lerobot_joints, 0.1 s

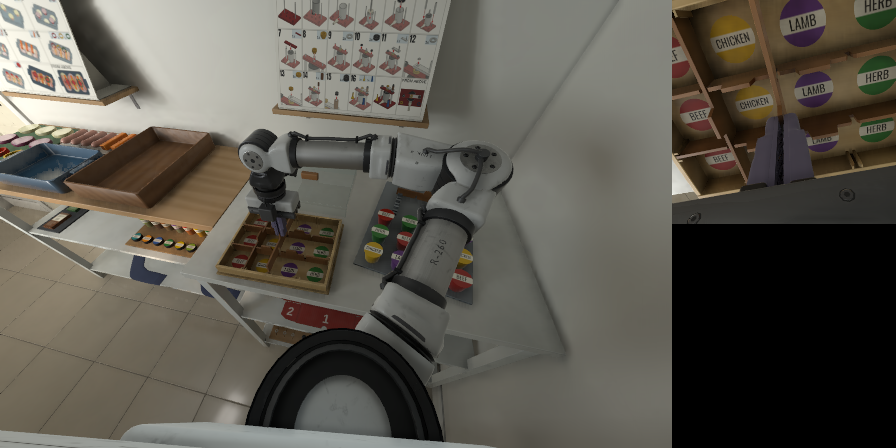R joints 37 104 -86 119 107 -86 89, 610 172 79, -5 1 -100, -13 -99 0, 3. Torso joints 605. Base. Camera 248 5 534, 65 4 -76, 6 -100 0
{"j1.pos": 37.0, "j2.pos": 104.4, "j3.pos": -86.3, "j4.pos": 119.3, "j5.pos": 107.4, "j6.pos": -86.2, "j7.pos": 89.4, "grip.pos": 3, "t1.pos": 605.2, "forward.pos": 0.0, "left.pos": 0.0, "turn_left.pos": 0.0}

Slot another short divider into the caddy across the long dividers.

{"j1.pos": 37.0, "j2.pos": 104.1, "j3.pos": -86.7, "j4.pos": 119.1, "j5.pos": 107.0, "j6.pos": -86.0, "j7.pos": 89.1, "grip.pos": 0, "t1.pos": 605.2, "forward.pos": 0.0, "left.pos": 0.0, "turn_left.pos": 0.0}
